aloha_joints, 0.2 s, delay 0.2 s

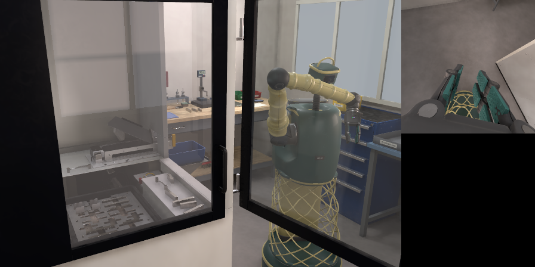R joints 141 15 90 131 111 86 124, 393 106 343, 51 -9 -86, -19 -98 -1, 33. Torso joints 544. Base. Camera 2298 -727 961, -96 0 -29, 0 100 -1
[2.466, 0.261, 1.576, 2.286, 1.942, 1.500, 2.159, 0.30, 0.544, 0.000, 0.000, 0.000]

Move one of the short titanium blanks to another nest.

[2.466, 0.262, 1.576, 2.286, 1.943, 1.500, 2.158, 0.30, 0.544, 0.090, 0.000, -0.001]
